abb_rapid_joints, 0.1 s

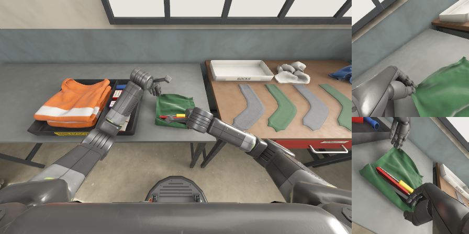R joints 42 26 -60 122 14 -101 65, 410 -64 43, 0 0 -100, 100 0 0, 20, tips 15 29 125, 21 64 126, 4 64 126, -12 65 121, -28 66 109. L joints 47 14 -34 88 19 -82 35, 600 102 74, 3 -11 -99, -100 0 -3, 0, tips 17 -46 125, 22 -56 127, 4 -44 124, -13 -47 121, -28 -49 109. Torso joints 282. Base. Head 0 52. Camera 91 0 562, 58 0 -82, 0 -100 0
T_ROB_R: MoveAbsJ [41.7,25.6,-60.3,122.5,14.3,-100.6,65.2], vmax, fine, tool0;
T_ROB_R: g_MoveTo 20.3;
T_ROB_R: Set_thumb [14.8,29.1,124.6];
T_ROB_R: Set_index [20.7,64.4,125.8];
T_ROB_R: Set_middle [4.1,64.5,125.6];
T_ROB_R: Set_ring [-12.3,64.6,121.2];
T_ROB_R: Set_little [-27.9,66.4,109.4];
T_ROB_L: MoveAbsJ [46.5,14.2,-33.7,88.0,18.6,-81.5,35.3], vmax, fine, tool0;
T_ROB_L: g_MoveTo 0.0;
T_ROB_L: Set_thumb [16.5,-45.7,124.8];
T_ROB_L: Set_index [22.5,-55.6,127.1];
T_ROB_L: Set_middle [3.9,-43.8,123.9];
T_ROB_L: Set_ring [-12.6,-46.8,121.2];
T_ROB_L: Set_little [-28.0,-49.1,108.8];
Set_torso [282.5];
Set_base [0.0,0.0,0.0];
Set_head [0.1,52.0];

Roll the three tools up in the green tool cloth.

T_ROB_R: MoveAbsJ [41.0,26.2,-60.4,122.4,14.0,-99.4,65.2], vmax, fine, tool0;
T_ROB_R: g_MoveTo 20.4;
T_ROB_R: Set_thumb [15.0,29.1,124.7];
T_ROB_R: Set_index [20.6,64.3,125.8];
T_ROB_R: Set_middle [4.1,64.4,125.6];
T_ROB_R: Set_ring [-12.3,64.2,121.8];
T_ROB_R: Set_little [-27.8,66.5,109.4];
T_ROB_L: g_MoveTo 0.1;
T_ROB_L: Set_thumb [22.2,-91.8,94.9];
T_ROB_L: Set_index [18.0,-23.4,111.2];
T_ROB_L: Set_middle [5.9,-34.4,118.1];
T_ROB_L: Set_ring [-12.6,-47.1,121.6];
T_ROB_L: Set_little [-27.8,-49.0,108.7];
